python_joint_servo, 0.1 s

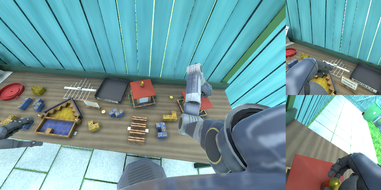R joints 28 33 3 66 -39 -97 85, 420 -538 1018, 0 0 -100, -52 -85 0, 22, tips 20 32 123, 24 70 125, 6 70 125, -10 40 66, -21 39 60. L joints 83 10 -20 121 64 -100 2, 368 342 1207, 35 -59 -73, -92 -37 -14, 96, tips 15 12 123, 21 -106 124, 4 -106 125, -13 -107 122, -28 -104 102. Torso joints 801. Base. Head -18 54. Camera 104 -23 1652, 55 -18 -82, -30 -95 0
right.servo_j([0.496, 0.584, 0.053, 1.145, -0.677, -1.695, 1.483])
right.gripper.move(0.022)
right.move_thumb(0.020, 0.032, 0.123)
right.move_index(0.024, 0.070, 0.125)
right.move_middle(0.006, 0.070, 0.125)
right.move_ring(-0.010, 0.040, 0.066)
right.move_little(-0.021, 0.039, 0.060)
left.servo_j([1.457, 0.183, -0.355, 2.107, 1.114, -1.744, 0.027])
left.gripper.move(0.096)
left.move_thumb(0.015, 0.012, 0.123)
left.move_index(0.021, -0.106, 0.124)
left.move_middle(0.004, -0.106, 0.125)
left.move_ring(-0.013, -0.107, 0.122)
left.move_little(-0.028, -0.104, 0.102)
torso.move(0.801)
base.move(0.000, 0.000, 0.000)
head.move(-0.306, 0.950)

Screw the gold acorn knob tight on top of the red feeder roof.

right.servo_j([0.556, 0.444, 0.012, 1.346, -0.588, -1.512, 1.121])
right.gripper.move(0.021)
right.move_thumb(0.017, 0.033, 0.123)
right.move_index(0.024, 0.070, 0.126)
right.move_middle(0.006, 0.069, 0.125)
left.servo_j([1.457, 0.182, -0.355, 2.108, 1.113, -1.743, 0.027])
head.move(-0.305, 0.950)
